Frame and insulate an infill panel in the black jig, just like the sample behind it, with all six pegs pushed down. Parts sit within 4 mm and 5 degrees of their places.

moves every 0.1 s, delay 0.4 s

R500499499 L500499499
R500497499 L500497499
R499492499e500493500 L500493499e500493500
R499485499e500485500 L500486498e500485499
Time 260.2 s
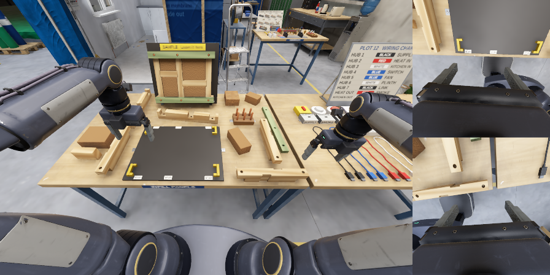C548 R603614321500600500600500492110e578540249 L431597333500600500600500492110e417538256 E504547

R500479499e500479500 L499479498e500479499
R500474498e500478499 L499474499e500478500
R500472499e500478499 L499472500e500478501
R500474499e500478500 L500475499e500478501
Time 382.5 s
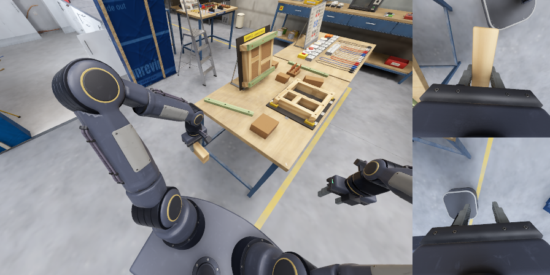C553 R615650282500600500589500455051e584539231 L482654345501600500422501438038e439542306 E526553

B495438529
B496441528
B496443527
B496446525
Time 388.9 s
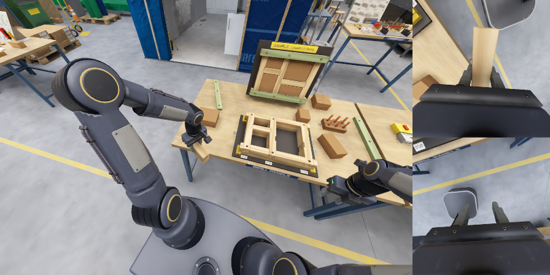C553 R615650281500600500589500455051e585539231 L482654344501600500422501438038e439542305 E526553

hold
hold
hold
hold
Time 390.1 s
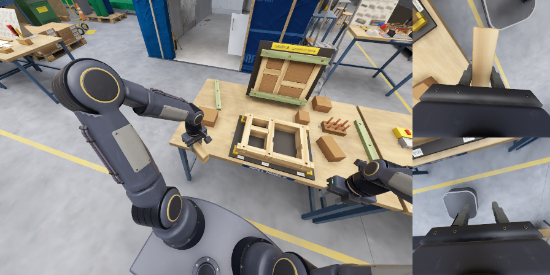C553 R615650281500600500589500455051e586539231 L482654345501600500422501438038e440542305 E526553

B518451539
B520446543
B522442547
B524438550
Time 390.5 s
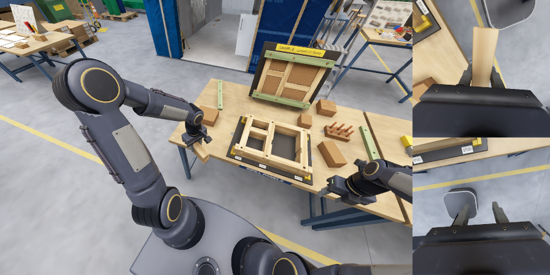C553 R615650281500600500589500455051e588539232 L482654345501600500422501438038e441542305 E526553

B526435554
B526434554
B526432555
B527430557
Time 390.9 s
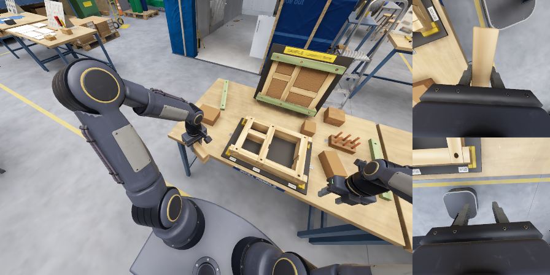C553 R615650282500600500589500455051e589539232 L482654345501600500422501438038e442542304 E526553

B527431556
B527432555
B526433555
B526435554
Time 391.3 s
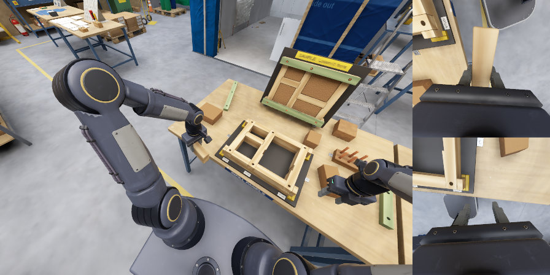C553 R615650282500600500589500455051e589539232 L482654345501600500422501438038e442542304 E526553

B524437551
B523441547
B520447543
B519451540
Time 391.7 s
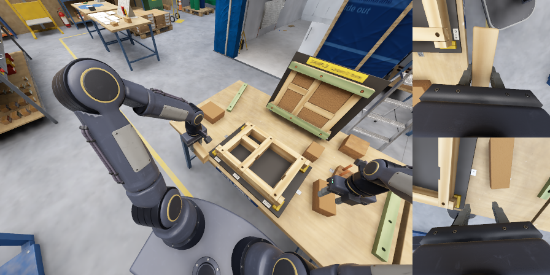C553 R615650282500600500589500455051e588539232 L482654345501600500422501438038e441542304 E526553

B516456536
B513462530
B511468525
B509476520
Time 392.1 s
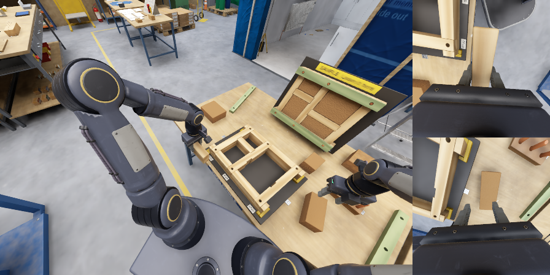C553 R615650281500600500589500455051e587539232 L482654345501600500422501438038e440542305 E526553

B506484514
B503491507
hold
hold
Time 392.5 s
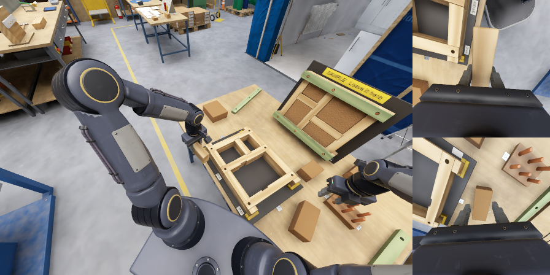C553 R615650281500600500589500455051e585539231 L482654345501600500422501438038e439542305 E526553

hold
hold
hold
hold
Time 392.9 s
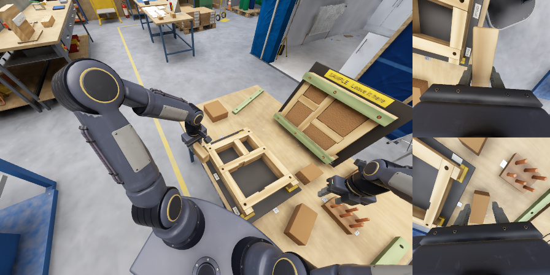C553 R615650281500600500589500455051e584539231 L482654344501600500422501438038e438542306 E526553

hold
R503502505500503500535 L507499496500501500500
R507505513500506500500 L518499492
R514510527500512500500 L535498486500503500500
R520514539500518500500 L549498480500504500500
